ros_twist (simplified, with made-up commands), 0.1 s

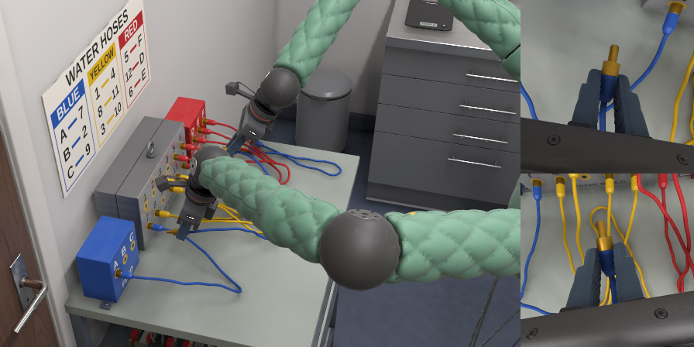R 837 -19 207, 53 6 -84, 10 -99 0, 14. L 898 195 124, 35 0 -94, 4 -100 1, 14. Base. Camera 501 1300 1238, 15 -76 -63, -98 -20 1

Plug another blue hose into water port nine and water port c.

right_twist: {linear: {x: 0.141, y: 0.108, z: -0.226}, angular: {x: -0.03, y: 0.14, z: -0.28}}
right_gripper: {position: 0.000}
left_twist: {linear: {x: 0.124, y: 0.080, z: -0.097}, angular: {x: -0.03, y: -0.37, z: -0.24}}
left_gripper: {position: 0.000}
cmd_vel: {linear: {x: 0.000, y: 0.000}, angular: {z: 0.00}}
